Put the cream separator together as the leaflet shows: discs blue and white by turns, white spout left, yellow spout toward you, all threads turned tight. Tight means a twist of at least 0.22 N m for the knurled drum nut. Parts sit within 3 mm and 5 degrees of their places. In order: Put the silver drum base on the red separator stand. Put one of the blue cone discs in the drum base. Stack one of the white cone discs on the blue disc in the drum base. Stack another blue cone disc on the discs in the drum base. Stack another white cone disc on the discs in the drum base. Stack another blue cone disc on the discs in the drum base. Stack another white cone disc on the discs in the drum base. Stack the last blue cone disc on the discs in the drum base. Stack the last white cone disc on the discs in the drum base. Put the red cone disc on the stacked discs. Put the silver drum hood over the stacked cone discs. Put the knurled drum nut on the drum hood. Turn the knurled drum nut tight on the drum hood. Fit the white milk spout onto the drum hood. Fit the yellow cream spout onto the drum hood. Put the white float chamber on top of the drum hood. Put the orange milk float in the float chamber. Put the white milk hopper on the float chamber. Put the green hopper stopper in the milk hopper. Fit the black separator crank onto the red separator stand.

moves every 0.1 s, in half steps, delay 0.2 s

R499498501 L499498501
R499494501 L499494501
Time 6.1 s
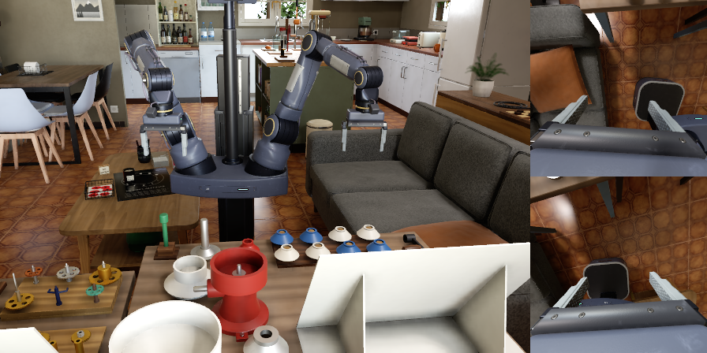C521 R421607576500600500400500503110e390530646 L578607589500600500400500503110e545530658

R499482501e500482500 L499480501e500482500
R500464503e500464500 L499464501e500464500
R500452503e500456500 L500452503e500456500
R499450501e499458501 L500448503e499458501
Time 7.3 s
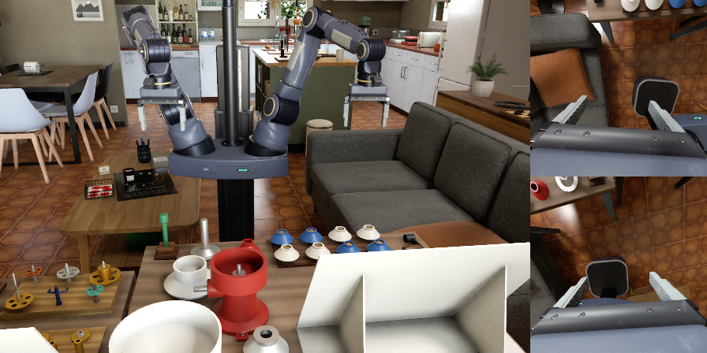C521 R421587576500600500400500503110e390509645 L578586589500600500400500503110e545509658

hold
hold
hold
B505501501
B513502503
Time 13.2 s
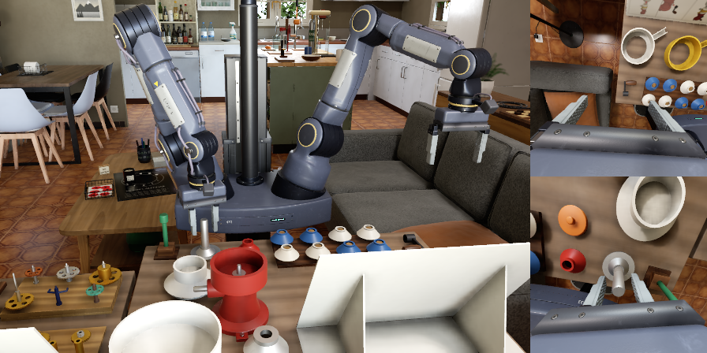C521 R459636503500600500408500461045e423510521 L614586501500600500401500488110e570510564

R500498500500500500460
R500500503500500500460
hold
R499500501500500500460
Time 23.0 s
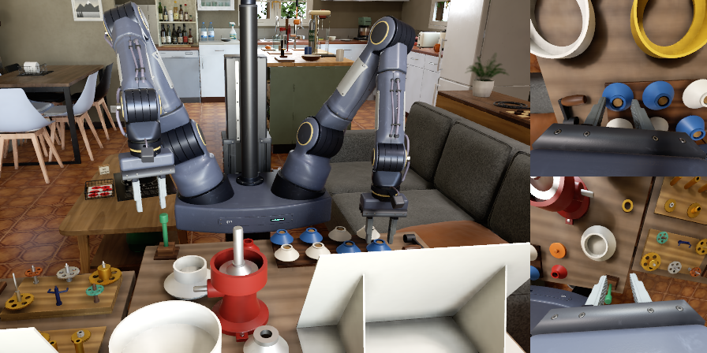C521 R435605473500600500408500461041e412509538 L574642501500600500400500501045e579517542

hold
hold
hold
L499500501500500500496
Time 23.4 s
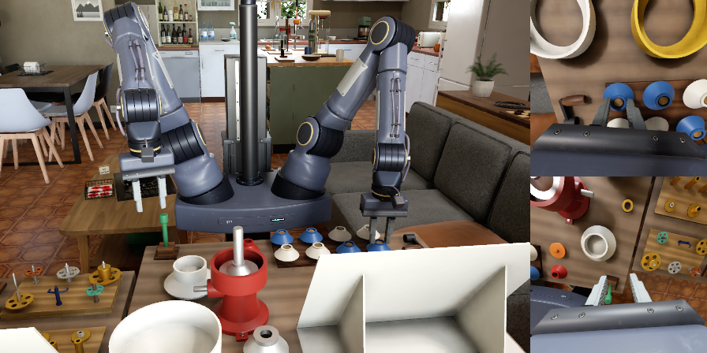C521 R435605473500600500408500461041e412509538 L574642501500600500400500501027e579517542

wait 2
L499478501
L499454501
L491428495
L478414485
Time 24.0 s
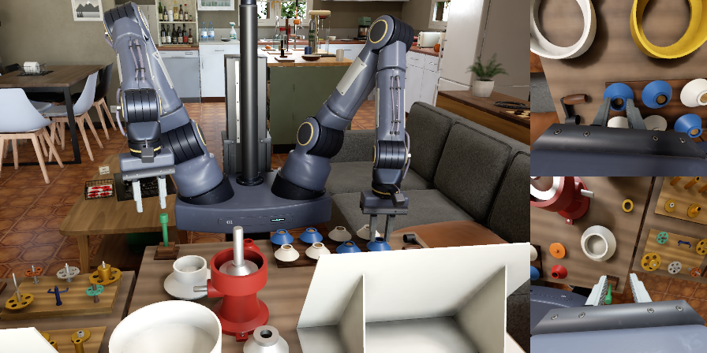C521 R435605473500600500408500461041e412509538 L574637501500600500400500501027e578515546

L454418471
L432434456
L419448447
L414454445
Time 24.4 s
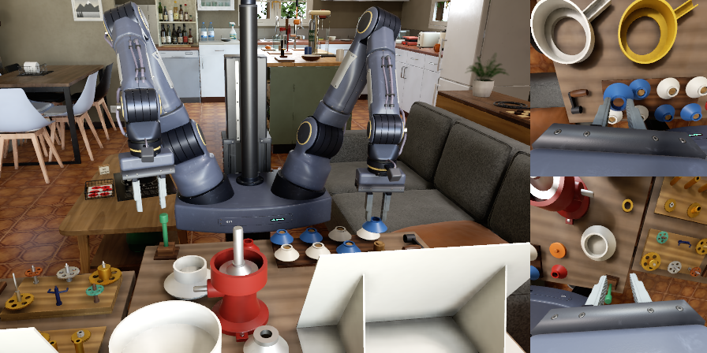C521 R435605474500600500408500461041e412509538 L565621495500600500400500501027e573511554

L414458445
L414458445
L416458444
L417458445
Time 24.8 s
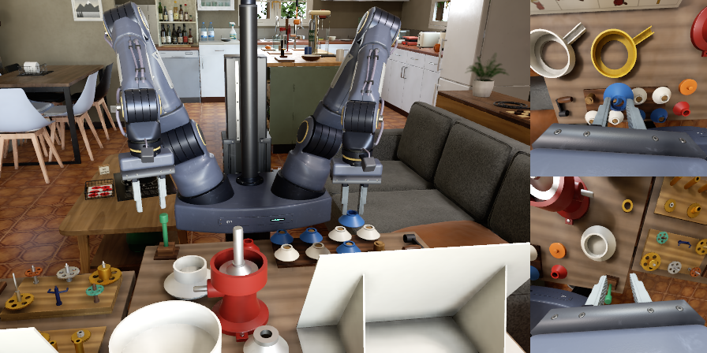C521 R435605473500600500408500461041e412509538 L549612483500600500400500501027e572512547

L416458447
L416460447e476516437
L416460444
L417458445
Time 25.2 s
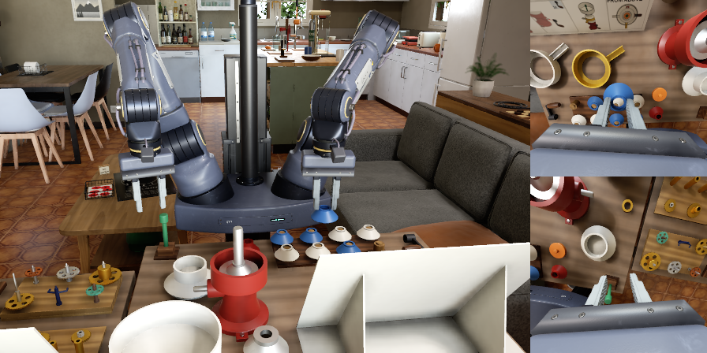C521 R435605473500600500408500461041e412509539 L528602469500600500400500501027e566515531

L414456445
L416460447
L419460447
L417460445
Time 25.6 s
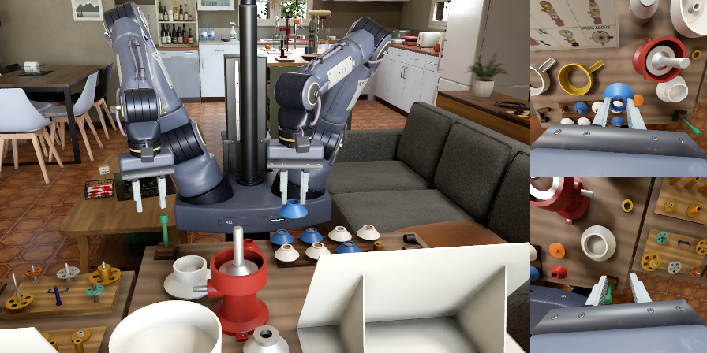C521 R435605473500600500408500461041e412509539 L509593457500600501400500501027e556519517

L417464445
L419474447
L439508460
L461540475
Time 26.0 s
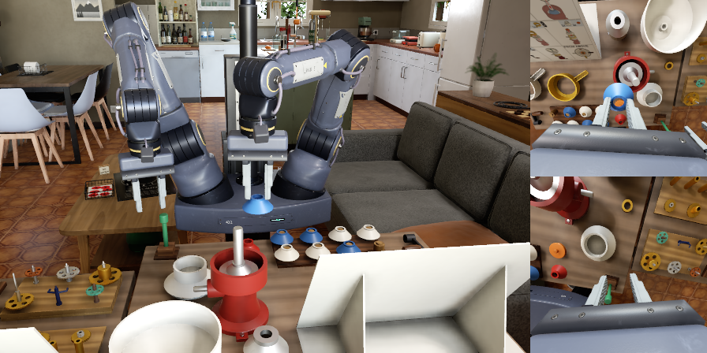C521 R435605473500600500408500461041e412509539 L491585444500600501400500501027e540526505

L484538488
L497520497
hold
hold
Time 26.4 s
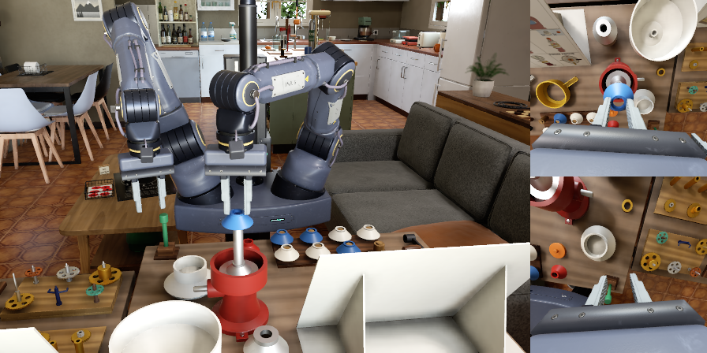C521 R435605473500600500408500461041e412509539 L485592440500600500400500501027e535531501

L503498503
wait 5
L503498503
hold
hold
hold
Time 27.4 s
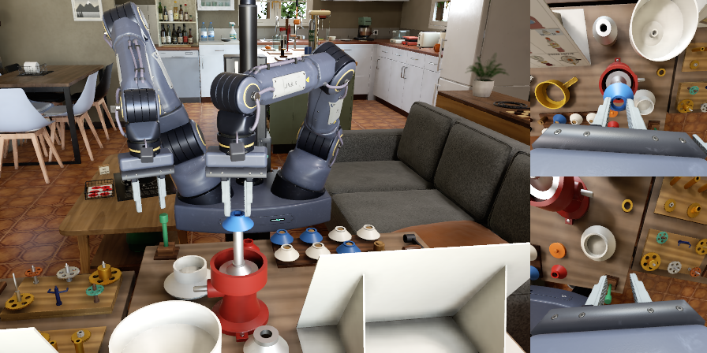C521 R435605473500600500408500461041e412509539 L486592440500600500400500501027e535530501

L500514503
L500528503
L503530503
L503526503
L500524503
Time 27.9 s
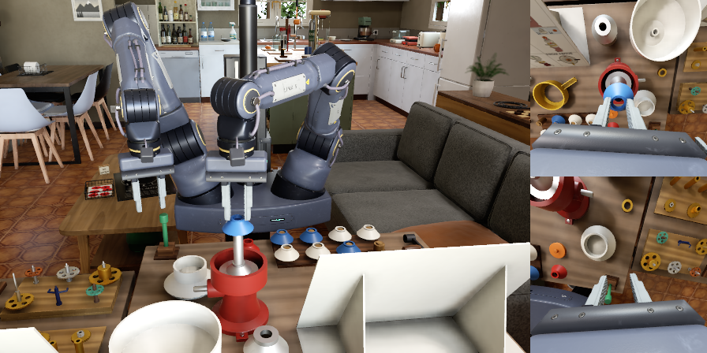C521 R434605473500600500408500461041e412509539 L485596441500600500400500501027e536531501

L500526503
L501538501e507514487
L501554501
L503562503
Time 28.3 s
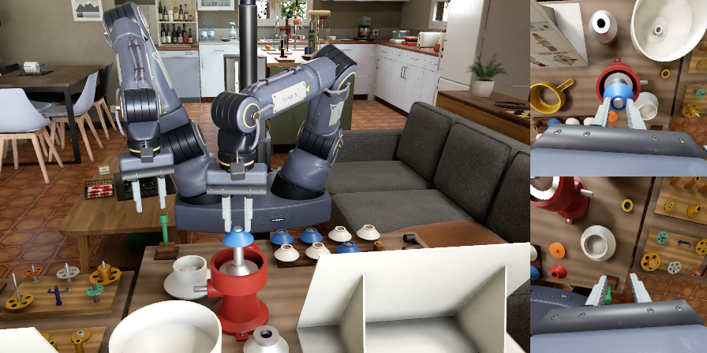C521 R434605473500600500408500461041e412509539 L485602441500600500400500501027e536532500

L502558504
L501542501
L501526501
L501512501
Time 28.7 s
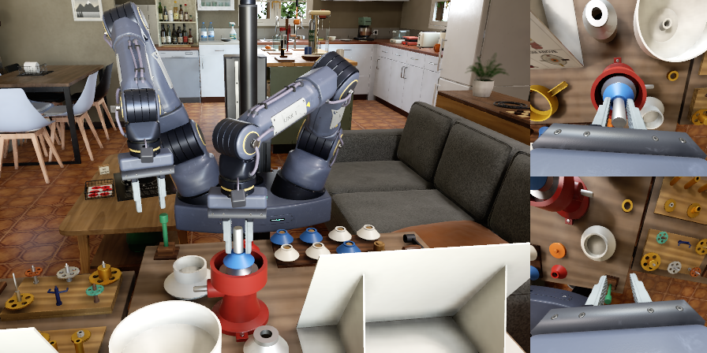C521 R435605473500600500408500461041e412509539 L486616441500600500400500501028e537536496

hold
hold
L501500501500500500514
hold
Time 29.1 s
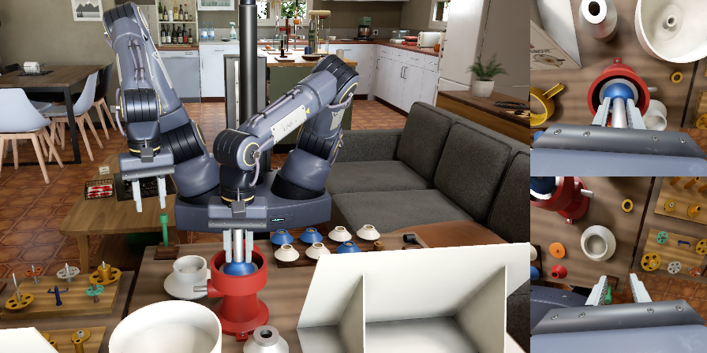C521 R435605473500600500408500461041e412509539 L486618441500600500400500501028e536537496

hold
hold
hold
hold
hold
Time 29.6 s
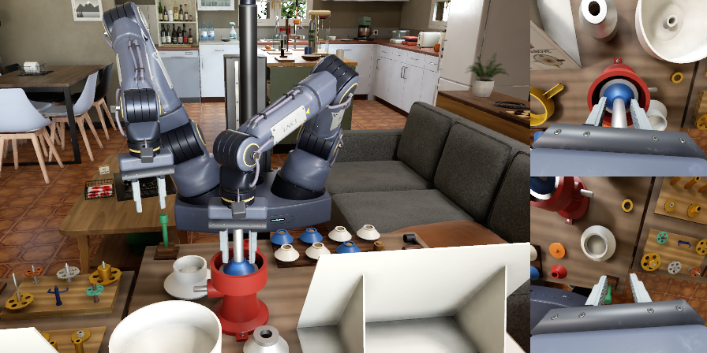C521 R435605473500600500408500461041e412509539 L486619441500600500400500501042e536537496

hold
L500478503
L500456503
L501430501
L503410503500500500503
L506400511
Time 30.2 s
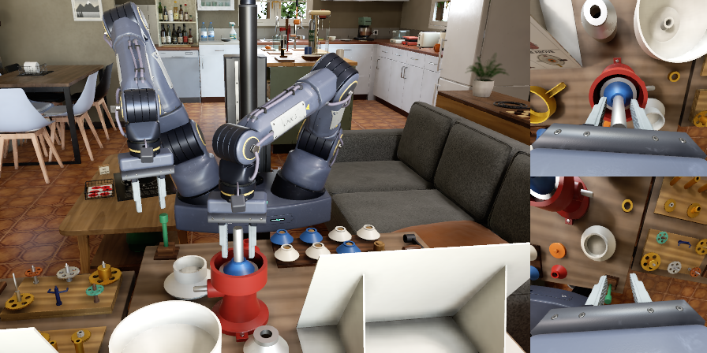C521 R434605473500600500408500461041e412509539 L485612441500600500400500501042e536534498

L511408524500502500500
L525462547500504500500
L538516571500504500500e555464537
L544548579500504500500
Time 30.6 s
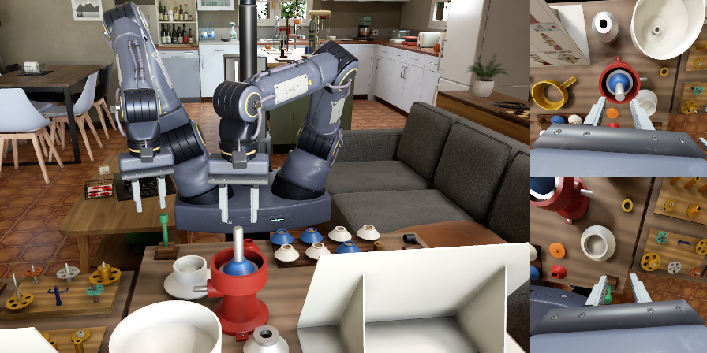C521 R434605473500600500408500461041e412509539 L487593444499600500400499502045e540527505

L543556578
L541560576501502499500
L540560575501502499500
L540560575500504500500
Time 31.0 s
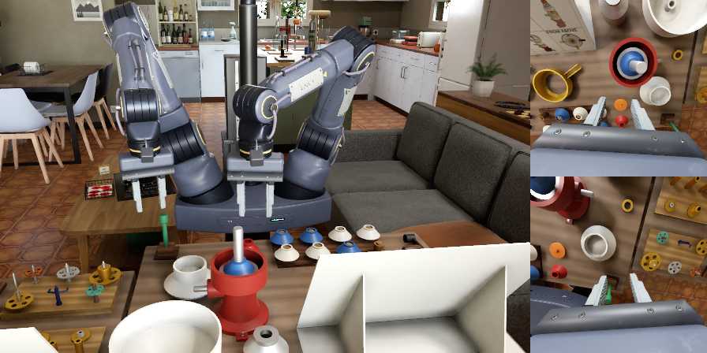C521 R435605473500600500408500461041e412509539 L496604461500600500400500505045e551520513

L541558576
L541558576500502500500
L540558575500504500500
L538560573
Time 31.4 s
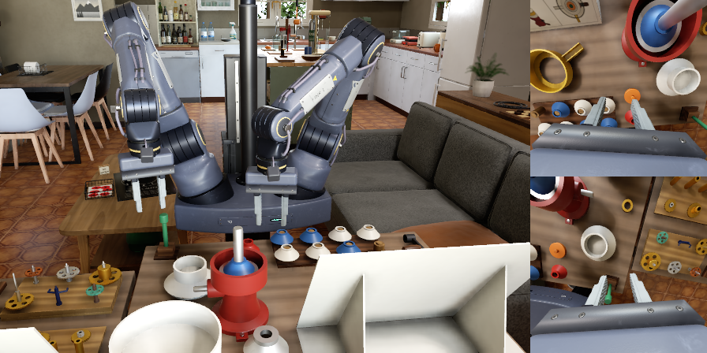C521 R435605473500600500408500461041e412509538 L505618477500600500400500507045e556517520

L535560568500502500500
L526556551
L514548526503502500500
L505528510
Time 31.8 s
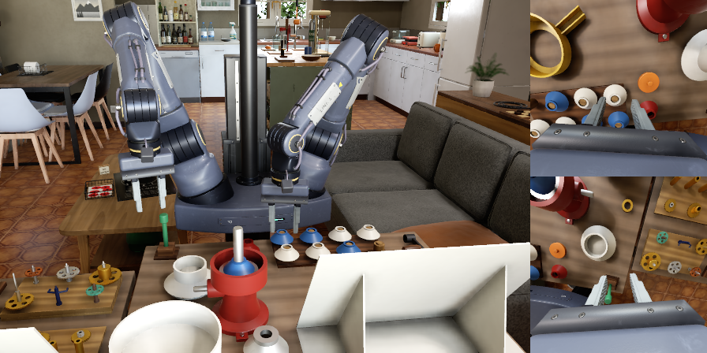C521 R435605473500600500408500461041e412509538 L512631492500600499400500509045e558516522

L502510504
hold
hold
hold
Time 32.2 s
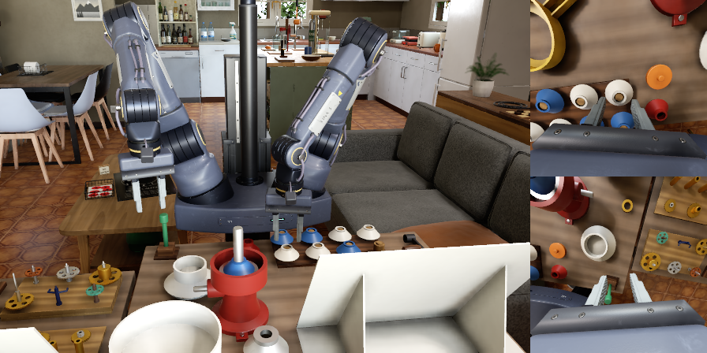C521 R435605473500600500408500461041e412509538 L513636494500600501401500510045e556518519

L500510500e500508489
L500522500e495512479
L500526500e491512478
L499522501e489510482
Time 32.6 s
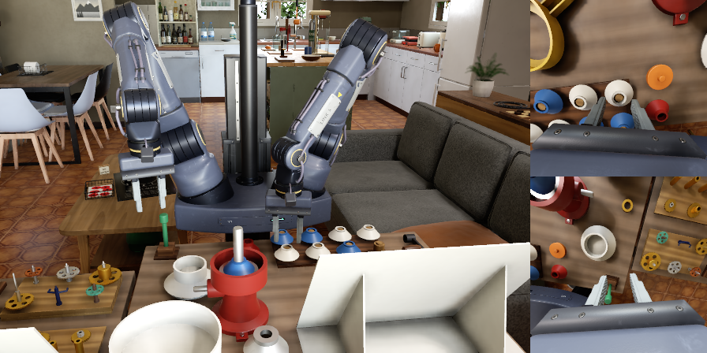C521 R435605473500600500408500461041e412509538 L513639494500600501401500510045e556519517

L500514503
hold
hold
L500498500497500500479
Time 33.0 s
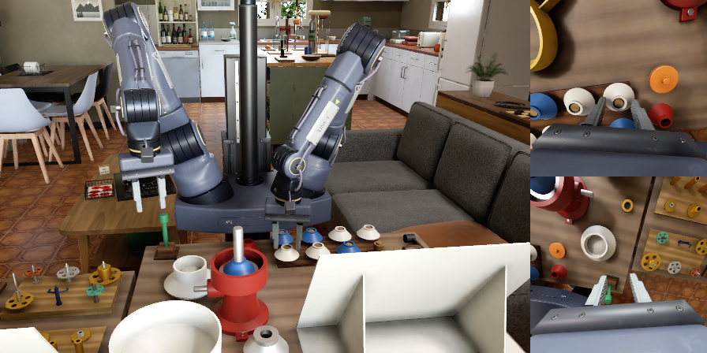C521 R435605473500600500408500461041e412509539 L513642494500600501401500510045e554520515

hold
L500498503500500500500
hold
hold
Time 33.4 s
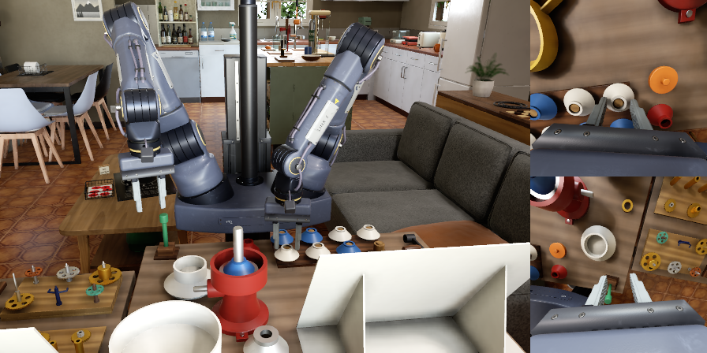C521 R435605473500600500408500461041e412509539 L513642494500600500401500510028e554520515

hold
L501500501500500500496
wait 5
L500500500
hold
hold
hold
L500480503
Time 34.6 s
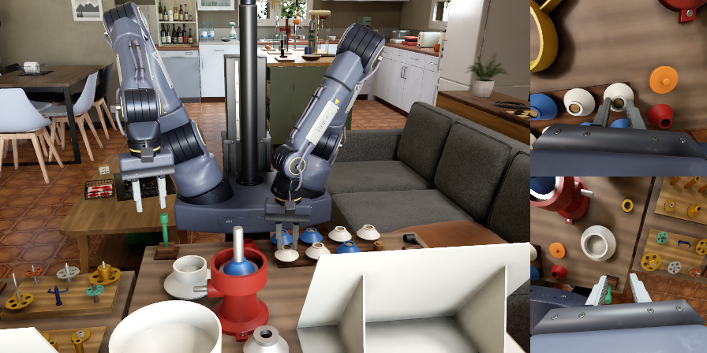C521 R435605473500600500408500461041e412509539 L513642494500600500401500510027e554520515

L499456501
L497430497
L495410490
L489404476
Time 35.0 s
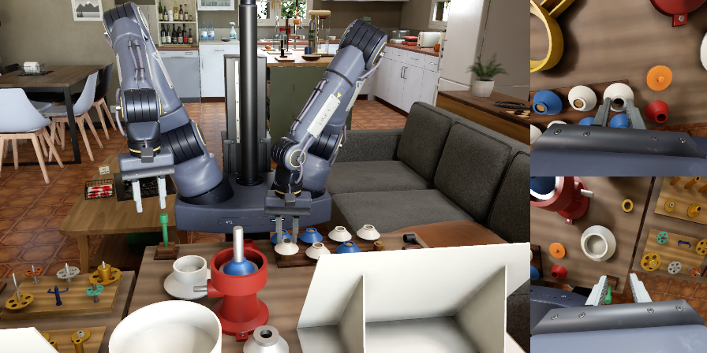C521 R435605473500600500408500461041e412509539 L513633493500600500401500510027e558517521

L480408463
L471416446
L463428434
L457436425
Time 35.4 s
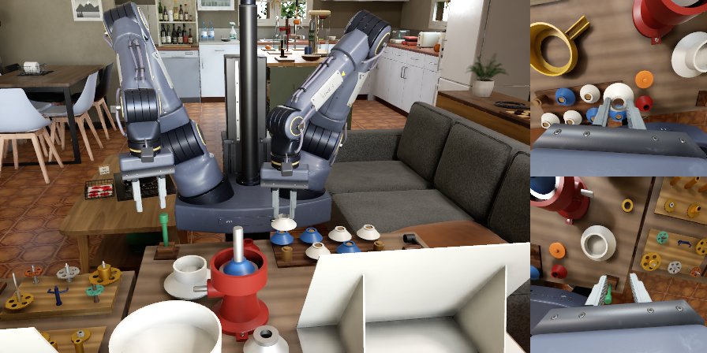C521 R435605473500600500408500461041e412509538 L509613485500600500401500510027e560514528

L457442422
L457444420
L457446420
L457446420e460530446
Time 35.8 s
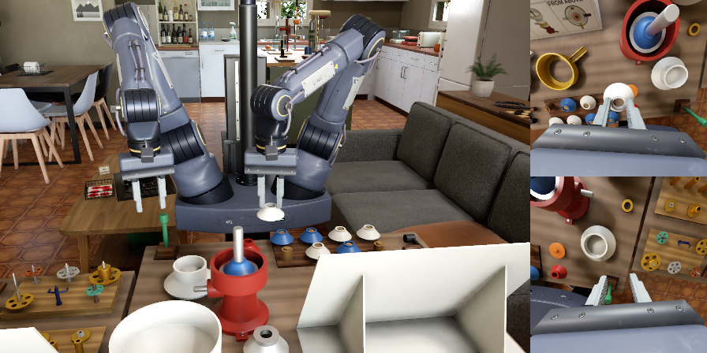C521 R435605473500600500408500461041e412509538 L501602470500600500401500510027e556516522

L459446421
L459452418
L459462421
L469500442
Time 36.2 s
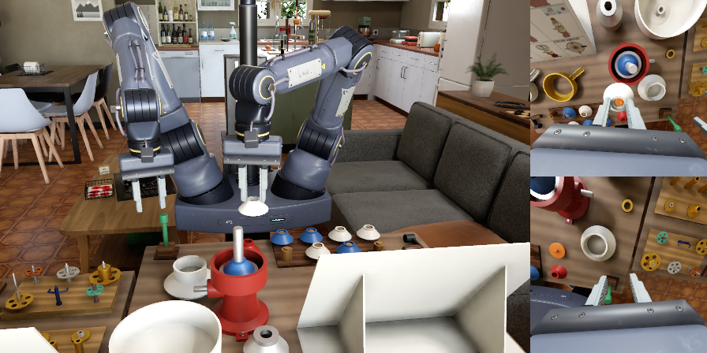C521 R435605473500600500408500461041e412509539 L490588450500600501401500510027e543524507

L482534464
L492536482
L500518497
L503506503
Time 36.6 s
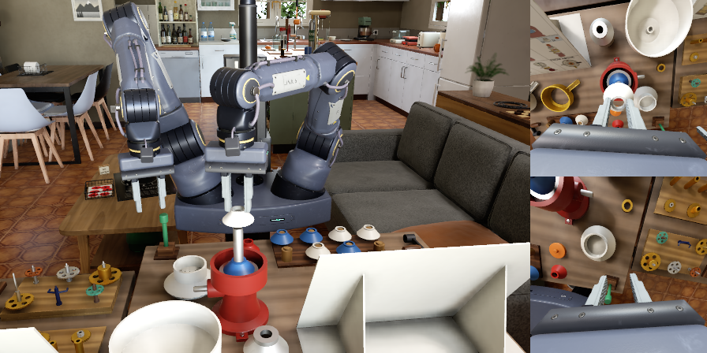C521 R434605473500600500408500461041e412509539 L485592440500600500401500510027e535531501

hold
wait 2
L500498503
hold
hold
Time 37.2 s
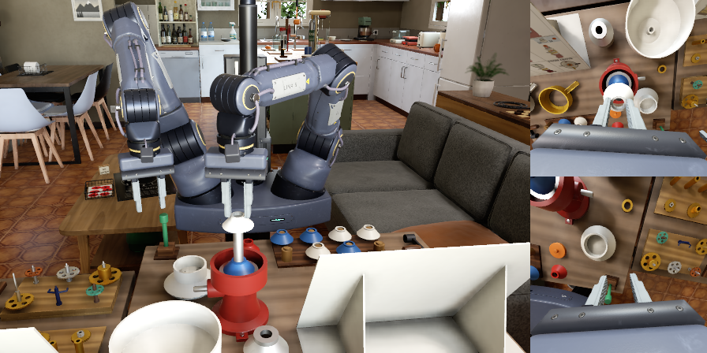C521 R434605473500600500408500461041e412509539 L485593440500600500400500510027e536531501

L502496504
hold
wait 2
L501514501
L501526501
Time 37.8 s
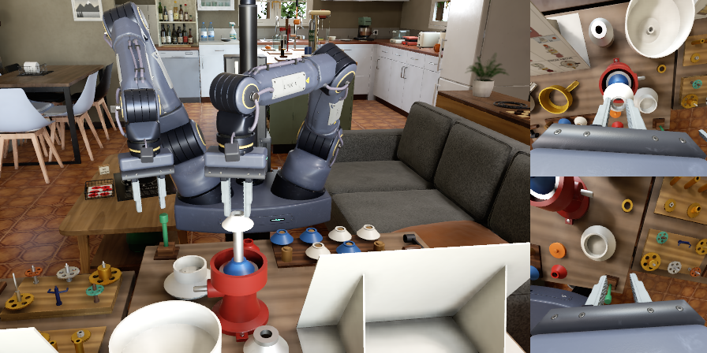C521 R434605473500600500408500461041e412509539 L485593440500600500401500510027e536531501

L503530503
L502526504
L500522503
L501524501
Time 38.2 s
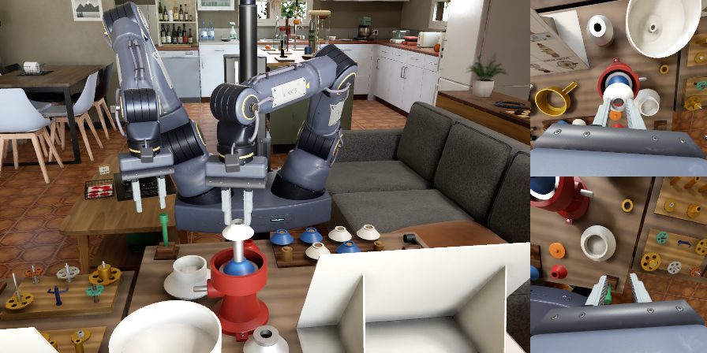C521 R434605473500600500408500461041e412509539 L486598440500600500400500510027e536532500

L501536501
L503550503
L501558501
L501556501
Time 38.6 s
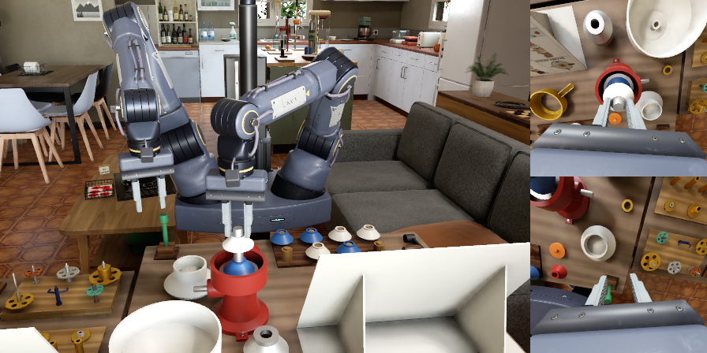C521 R434605473500600500408500461041e412509539 L485607440500600500401500510027e536534498

L500542503e505518486
L500526503e505514488
L503510503e503506494
Le499502499
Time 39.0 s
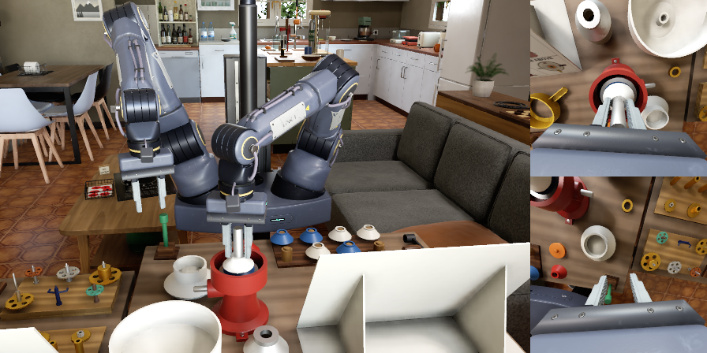C521 R435605473500600500408500461041e412509539 L485617440500600500400500510028e537537496

L501500501
hold
L501500501500500500514
hold
hold
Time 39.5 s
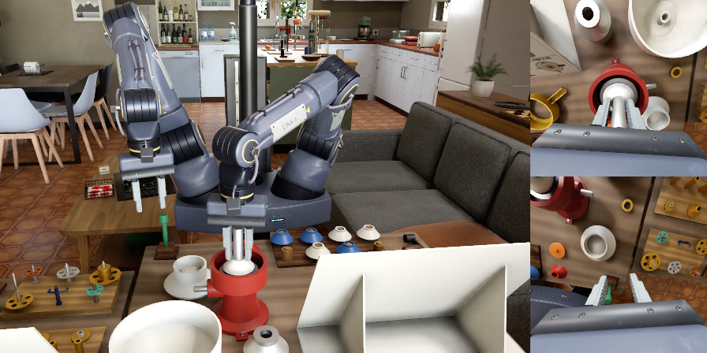C521 R435605473500600500408500461041e412509539 L485617440500600500401500510028e537537496

hold
hold
L500498503
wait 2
L501478501
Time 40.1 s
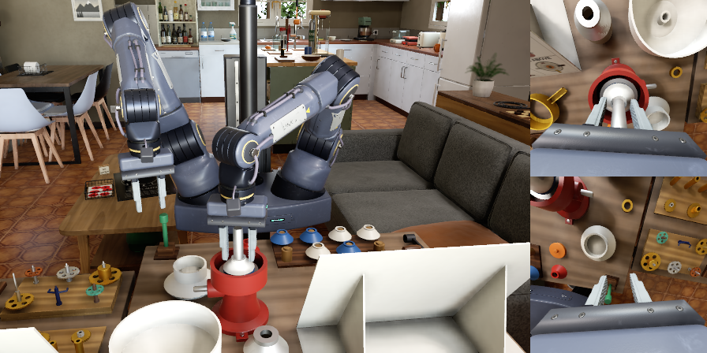C521 R435605473500600500408500461041e412509539 L485617440500600500400500510042e537537496

L501454501
L500428503
L502410504500502500503
L508402518500504500500
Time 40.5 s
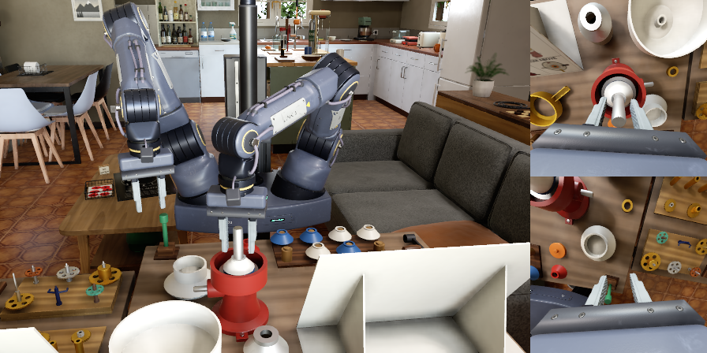C521 R435605473500600500408500461041e412509539 L485608440500600500400500510042e537534498

L514414535500504500500
L522464561500506500500
L530520582500506500500
L533544591500504500500
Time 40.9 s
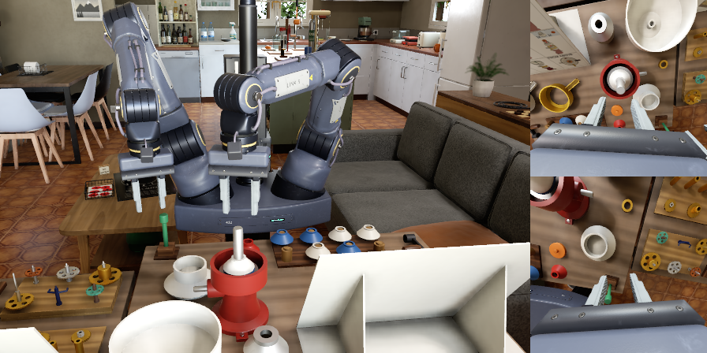C521 R434605473500600500408500461041e412509539 L487592446500600500401500513045e539529503

L532548589501504501500
L533550591501506501500e544478538
L533552591500506500500e538480535
L533552591501504499500
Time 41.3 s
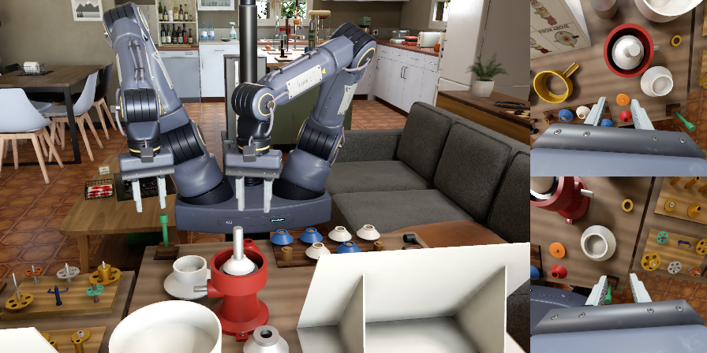C521 R435605473500600500408500461041e412509539 L495603467499600500402500517045e551519516

L530550588501504499500
L532550589500506500500
L533550591
L532550589500504500500
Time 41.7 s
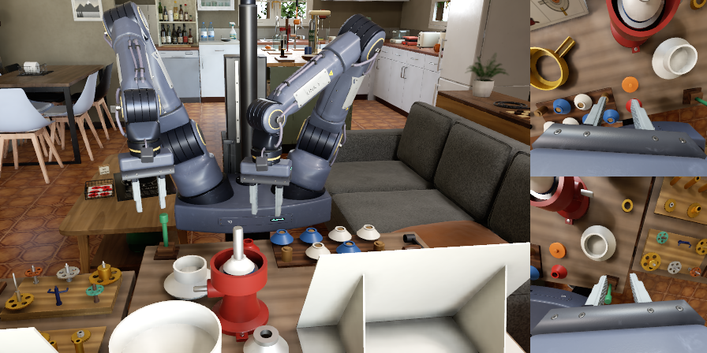C521 R435605473500600500408500461041e412509538 L501615487500600500402500521045e557515524

L530550588500506500500
L532552589503506500500
L530552582500504500500
L521552557500504500500
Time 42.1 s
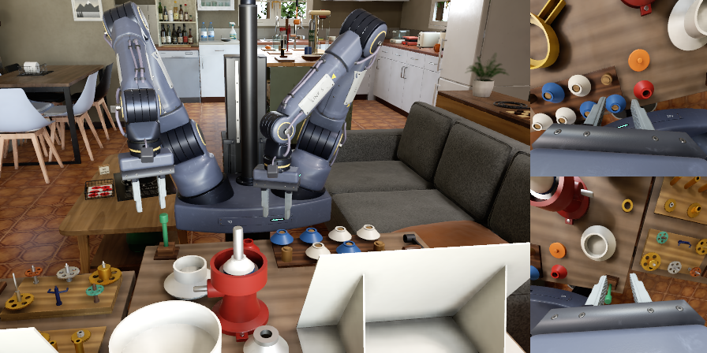C521 R435605473500600500408500461041e412509538 L508627506500600500403500525045e558513530

L511546532
L505530515
L500510506500502500500
L500502503
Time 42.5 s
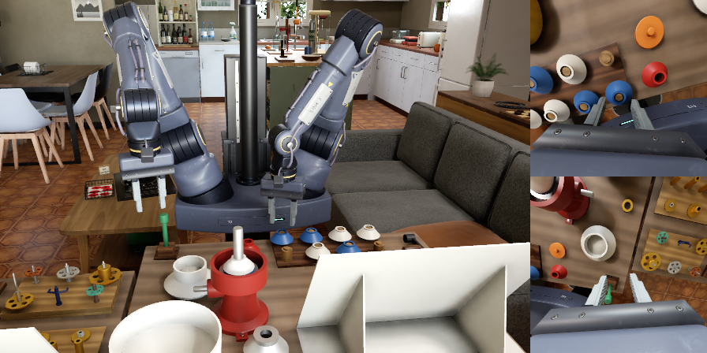C521 R435605473500600500408500461041e412509538 L511636514500600500404500526045e554513526

hold
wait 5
L500500500
hold
hold
